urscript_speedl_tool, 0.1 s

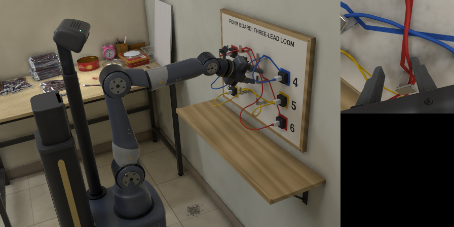R 279 570 1376, 84 43 34, 51 -83 -23, 44. Base. Camera 844, -4 45 89, 100 9 0

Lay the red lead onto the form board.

speedl(in_tool([0.022, 0.048, -0.050, 0.00, 0.00, 0.00]), a=5)
rq_move(154)
set_base([0.000, 0.000, 0.00])
